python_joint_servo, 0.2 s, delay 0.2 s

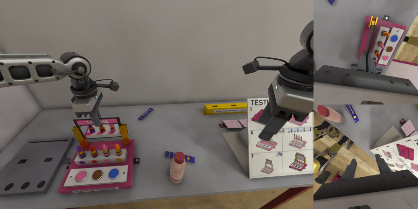R joints 88 77 -66 126 -77 108 -1, 320 -310 252, 0 0 -100, 79 -62 0, 56. L joints 105 35 -109 92 -78 79 141, 484 160 163, 1 -1 -100, -100 4 -1, 4. Torso joints 406. Base. Camera 127 -10 494, 79 -9 -60, -12 -99 0
right.servo_j([1.544, 1.349, -1.149, 2.200, -1.336, 1.892, -0.018])
right.gripper.move(0.056)
left.servo_j([1.830, 0.616, -1.901, 1.597, -1.358, 1.378, 2.453])
left.gripper.move(0.004)
torso.move(0.406)
base.move(0.000, 0.000, 0.000)

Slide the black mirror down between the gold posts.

left.servo_j([1.830, 0.614, -1.899, 1.594, -1.353, 1.385, 2.443])
left.gripper.move(0.080)
